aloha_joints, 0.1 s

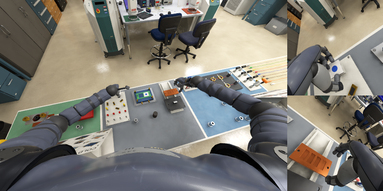R joints 48 50 -73 81 48 -35 29, 594 -291 78, 0 0 -100, 97 24 0, 63, tips 15 8 124, 24 86 126, 6 86 125, -10 40 66, -21 39 59. L joints 31 34 -57 86 10 -62 68, 566 211 40, 0 0 -100, -97 -24 0, 21, tips 17 -21 107, 17 -71 108, 6 -43 69, -10 -40 61, -21 -40 55. Torso joints 888. Base. Head 0 59. Camera 119 0 734, 52 0 -85, -1 -100 0
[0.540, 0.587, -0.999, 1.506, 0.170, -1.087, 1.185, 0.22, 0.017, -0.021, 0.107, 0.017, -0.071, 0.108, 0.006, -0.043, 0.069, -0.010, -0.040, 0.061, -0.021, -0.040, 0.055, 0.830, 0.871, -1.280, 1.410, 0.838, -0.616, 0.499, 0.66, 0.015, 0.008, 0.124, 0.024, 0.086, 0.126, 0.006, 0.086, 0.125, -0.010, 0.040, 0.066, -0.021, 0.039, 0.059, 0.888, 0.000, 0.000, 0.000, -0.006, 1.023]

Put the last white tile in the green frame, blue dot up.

[0.579, 0.595, -0.987, 1.612, 0.214, -1.214, 1.168, 0.07, 0.017, -0.028, 0.104, 0.018, -0.063, 0.105, 0.006, -0.043, 0.066, -0.010, -0.041, 0.060, -0.021, -0.040, 0.054, 0.830, 0.870, -1.281, 1.407, 0.840, -0.613, 0.496, 0.66, 0.015, 0.008, 0.124, 0.024, 0.086, 0.126, 0.006, 0.086, 0.125, -0.010, 0.040, 0.066, -0.022, 0.039, 0.059, 0.889, 0.000, 0.000, 0.000, -0.006, 1.023]
